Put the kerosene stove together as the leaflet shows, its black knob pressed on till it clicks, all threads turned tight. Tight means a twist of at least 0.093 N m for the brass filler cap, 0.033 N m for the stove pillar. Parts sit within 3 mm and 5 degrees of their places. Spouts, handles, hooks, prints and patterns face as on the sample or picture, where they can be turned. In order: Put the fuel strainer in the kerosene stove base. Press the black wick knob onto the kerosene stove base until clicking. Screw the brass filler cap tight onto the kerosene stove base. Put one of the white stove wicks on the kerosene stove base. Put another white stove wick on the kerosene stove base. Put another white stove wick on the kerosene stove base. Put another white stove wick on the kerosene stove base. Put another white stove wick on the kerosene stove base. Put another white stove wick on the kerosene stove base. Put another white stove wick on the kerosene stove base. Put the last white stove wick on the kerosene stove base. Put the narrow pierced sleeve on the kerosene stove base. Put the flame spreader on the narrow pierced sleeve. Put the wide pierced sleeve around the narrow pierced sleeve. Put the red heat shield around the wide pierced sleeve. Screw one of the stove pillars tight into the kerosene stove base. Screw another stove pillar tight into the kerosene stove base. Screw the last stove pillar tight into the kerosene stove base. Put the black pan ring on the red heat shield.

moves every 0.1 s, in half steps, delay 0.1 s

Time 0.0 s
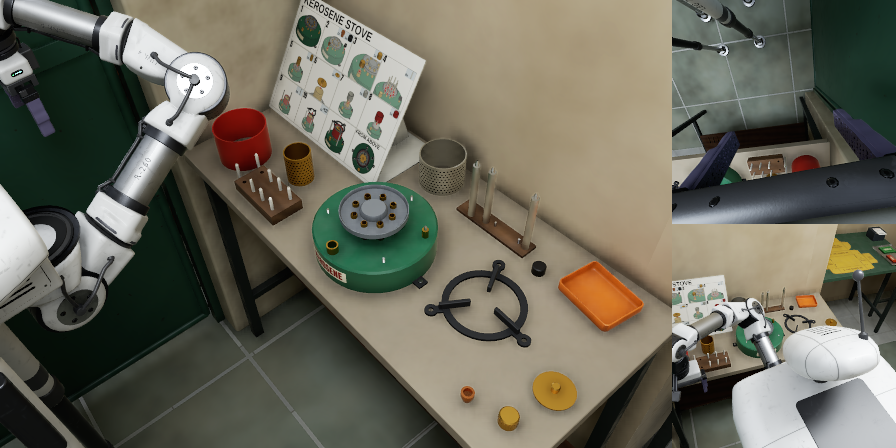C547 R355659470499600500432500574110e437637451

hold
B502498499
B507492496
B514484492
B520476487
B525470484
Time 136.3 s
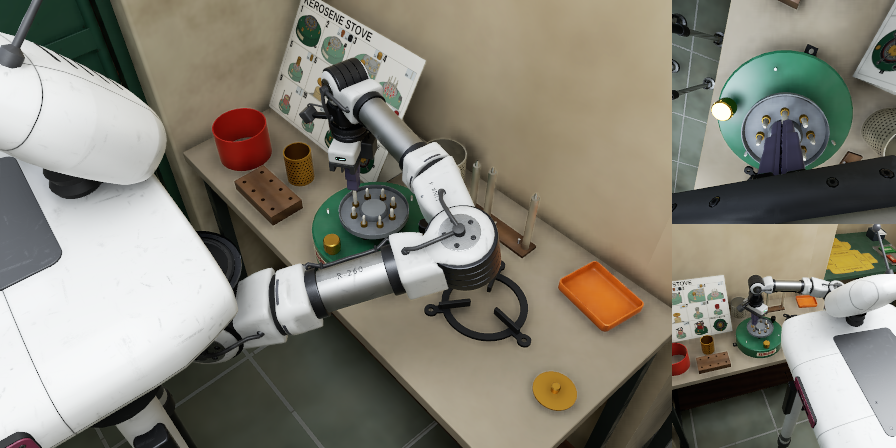C547 R492707465499600501531500595000e529659382

R501522501
R501534501
R501538501
R500532500
R500520500500500500517
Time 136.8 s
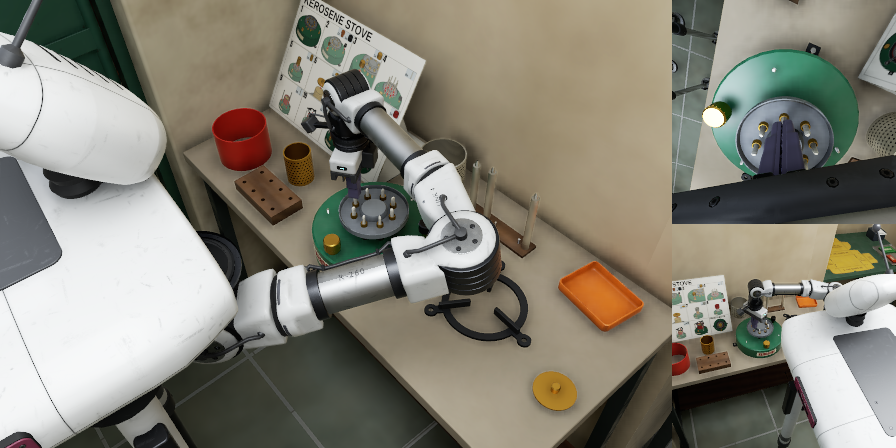C547 R493714465499600500531500595000e530663382

hold
R500502500
hold
hold
hold
R500488500
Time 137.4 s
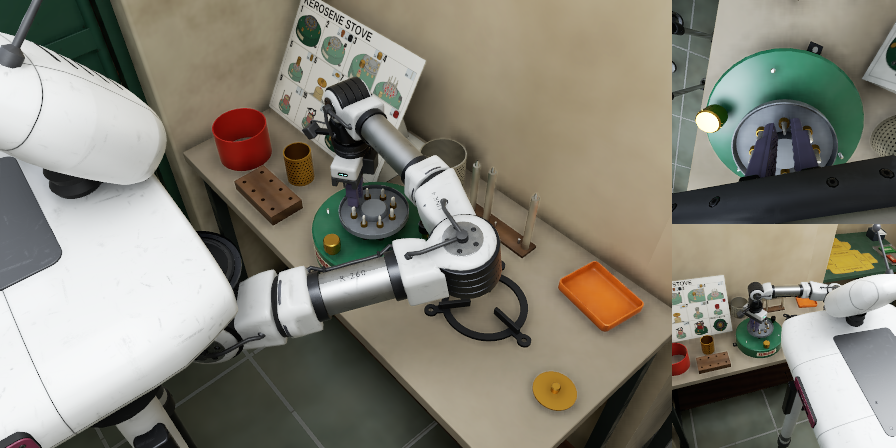C547 R493716465499600500531500595017e530664382

R499476501
R496468507500496500500
R490466516500492500540
R479478533500484500540
R468494550500474500540
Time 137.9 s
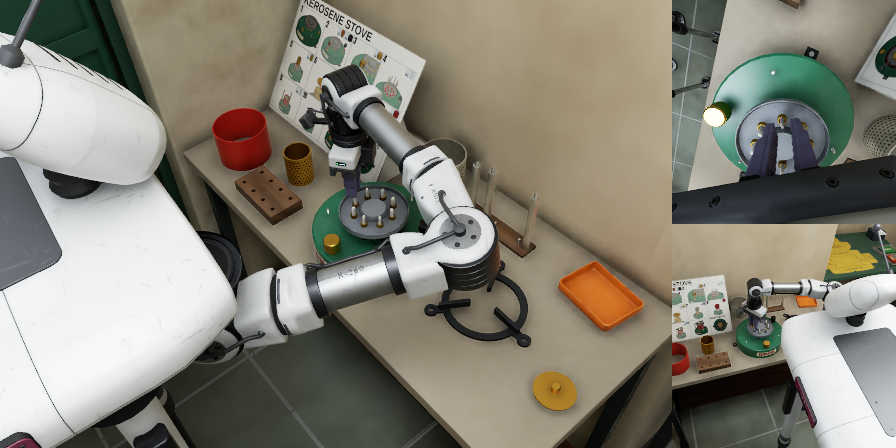C547 R490709469499600500525500597017e529660386

R463504562500468500540
R459508566500468500540
R456508566500466500532
R456508566500466500500
R459510566501466499500
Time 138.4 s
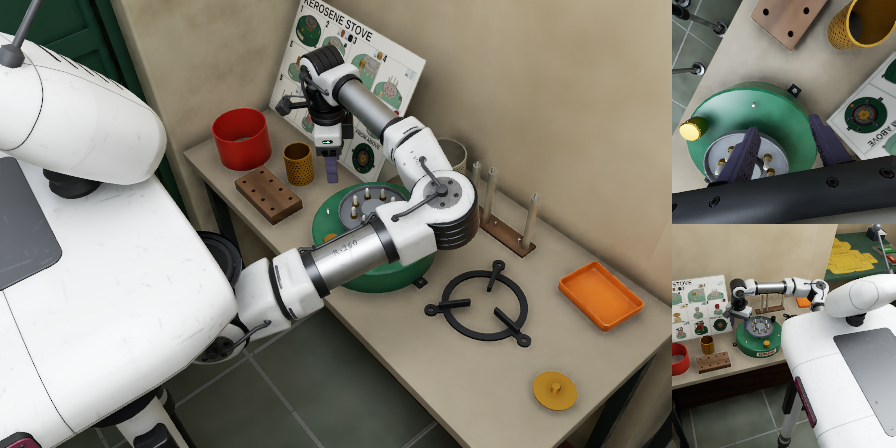C547 R479710486499600500494500600057e523661407

R459510566501466499500
R457510567501466501500
R457510567501466501500
R459508566501466499500
R460508564501468499500
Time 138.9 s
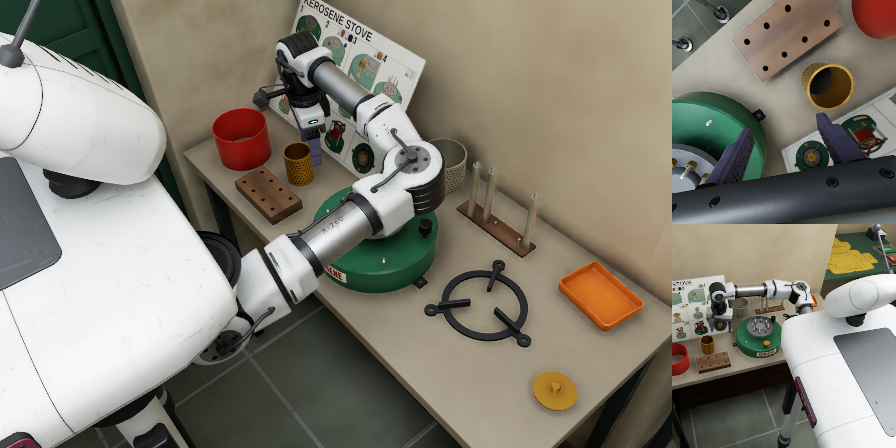C547 R468713502499600500466500594076e513664426

R466512556500472500500
R473514543500478500500
R484518526503486500500
R492520511
R497514503
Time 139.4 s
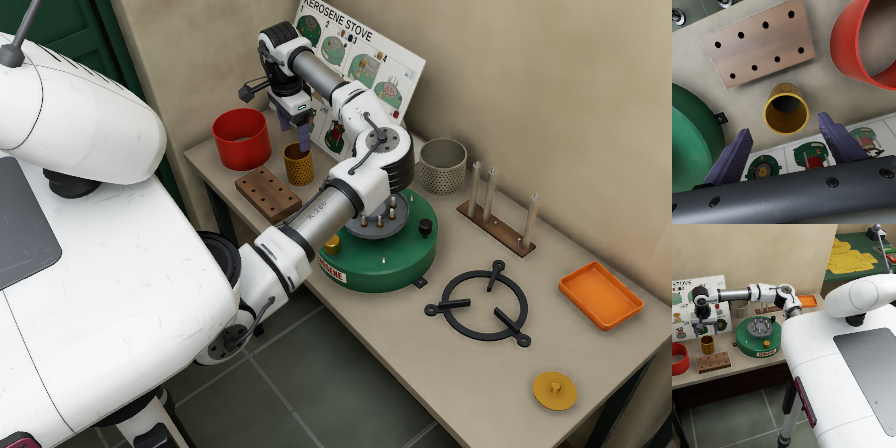C547 R461717514500600500447499585076e507666435

R500504500500500500500
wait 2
R500500500
hold
R500506500
R500518500
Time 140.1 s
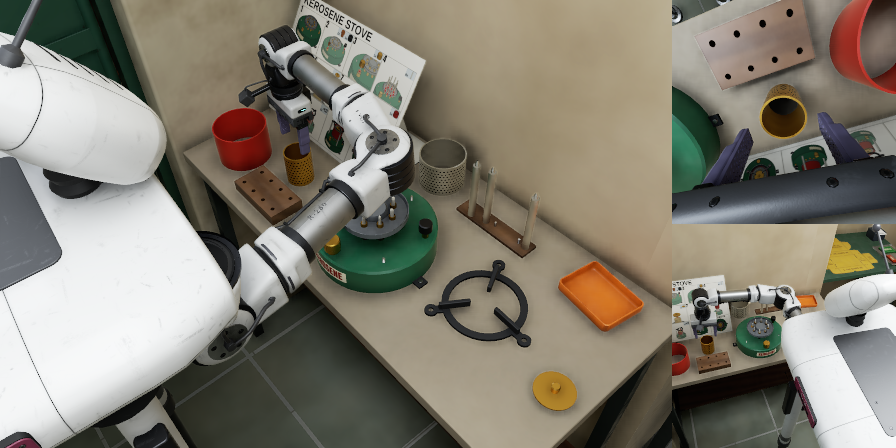C547 R461718514500600501447499585076e507667435

R500530500
R500540500
R500542500
R501536499
R499524499
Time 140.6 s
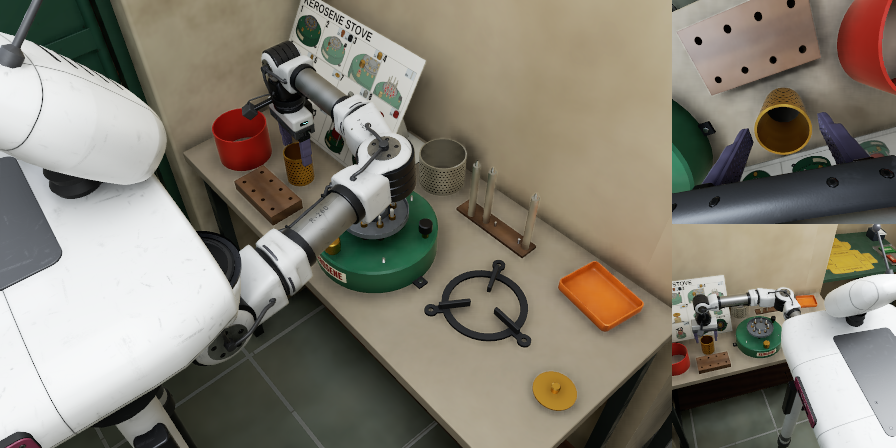C547 R461728514500600500447499585076e507671435

hold
hold
R500498500500500500480
hold
hold
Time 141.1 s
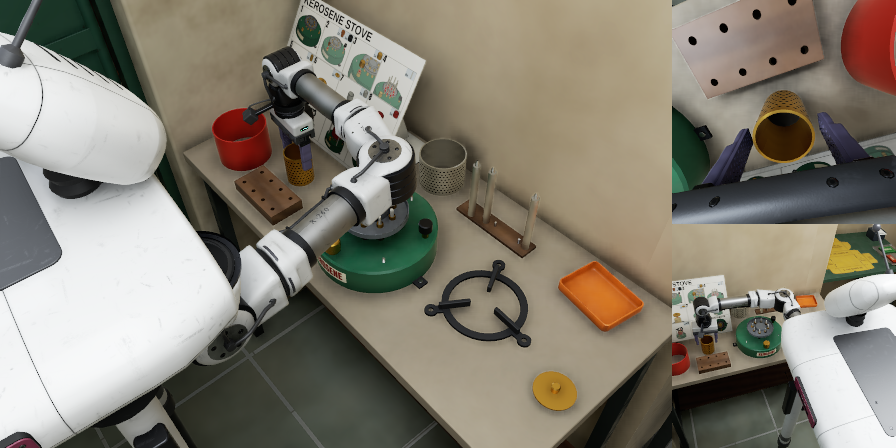C547 R461729514499600501447499585068e507672435

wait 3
R500500500500500500492
hold
hold
R501488499
R504472496
R514452483e512484484
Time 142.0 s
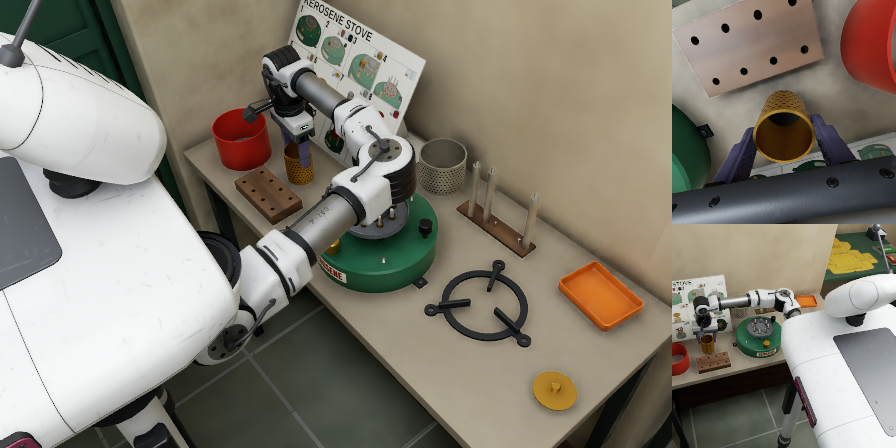C547 R461726514500600501447499585061e508671435

R525440466
R541440445
R551444430
R555446423
R558448423
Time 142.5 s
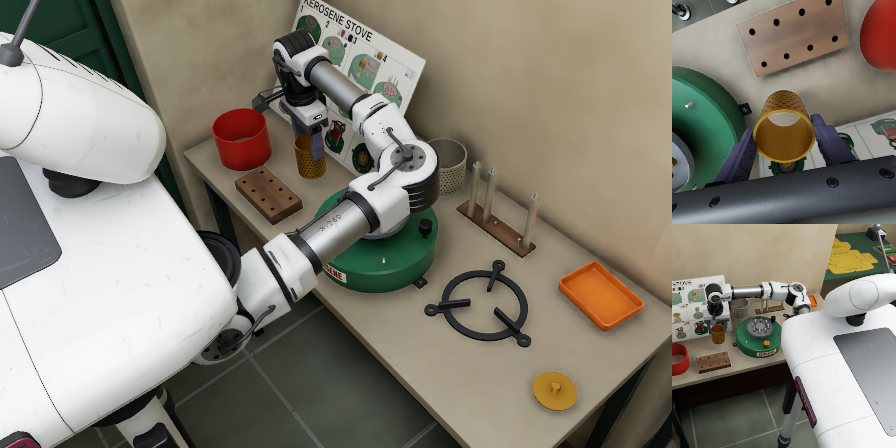C547 R472711498500600501447499585061e518664420

R558448423
R557448421
R557450421e524456406
R558454420e517454405
R559460418
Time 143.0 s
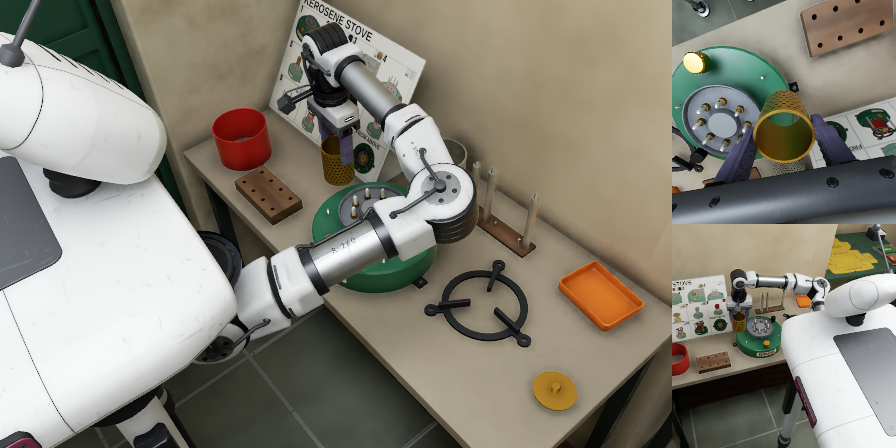C547 R488697477500600501447499585061e526655395

R561470420
R554482430
R540490444
R525504466
R511514486
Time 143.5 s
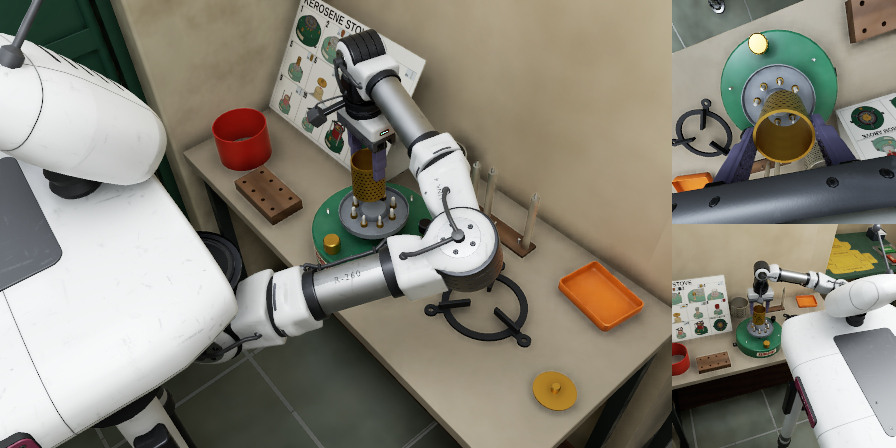C547 R501694460500600501447499585061e528656376

R503514497
hold
R500500500
hold
R500502500
R500514500
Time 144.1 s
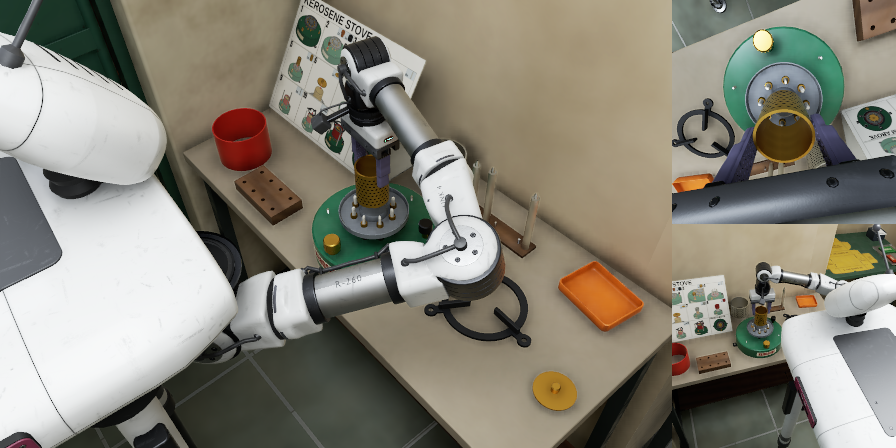C547 R501695460500600501447499585061e529657375

R500526500
R501530499
R501530499
R500524500
R500518500
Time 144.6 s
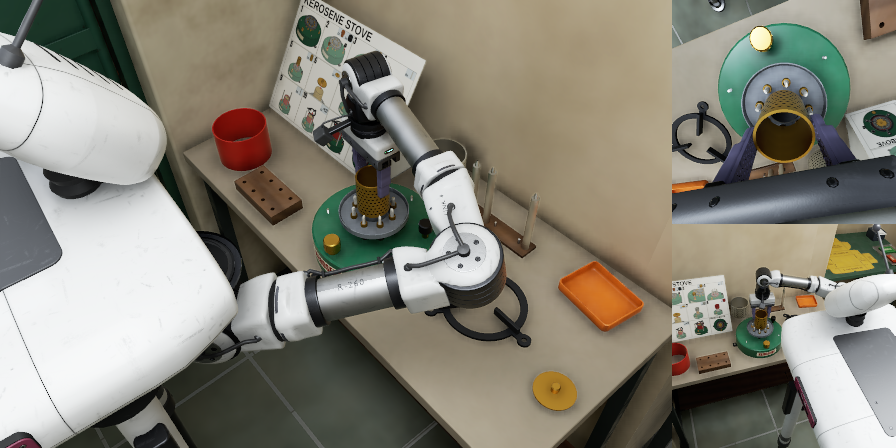C547 R501702460500600501447499585061e529660375

R500516500
R500514500500500500515
hold
hold
R500500500
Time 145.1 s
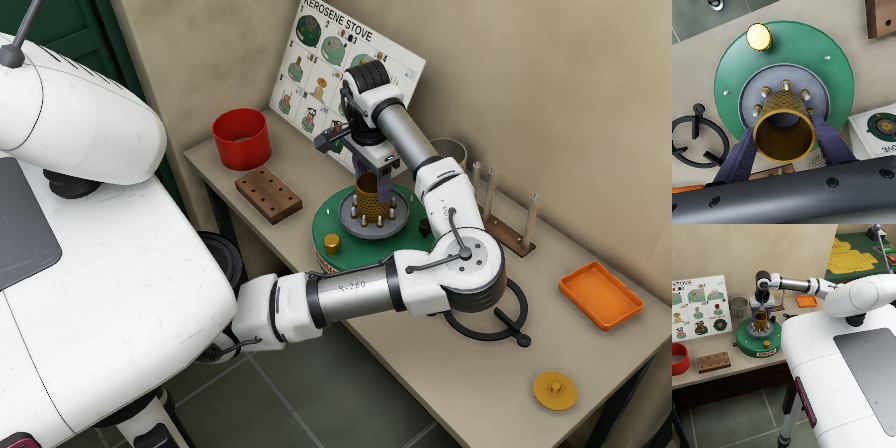C547 R501705460500600500447499585076e530662375

hold
hold
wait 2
R500486500
R501472499
R506460494
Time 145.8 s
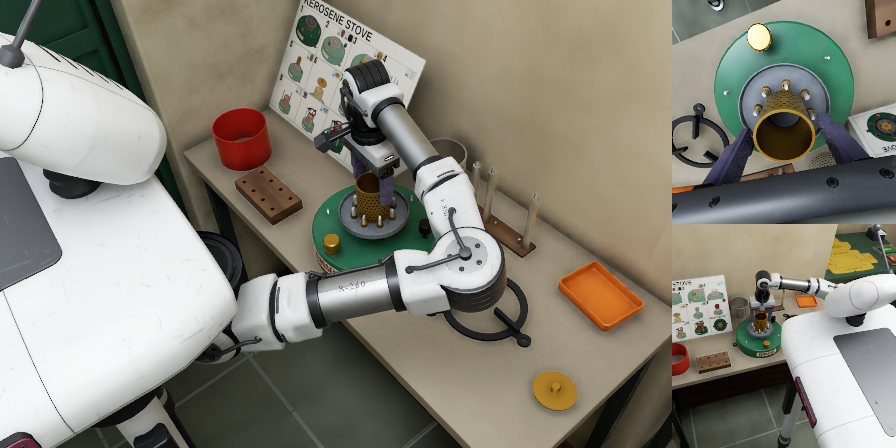C547 R501703460500600501447499585076e529660375

R511454486500504500460e491464480
R528470466500508500460e491470455
R544490445500512500460
R558506428499516501500
R565512418499518501463e484498404
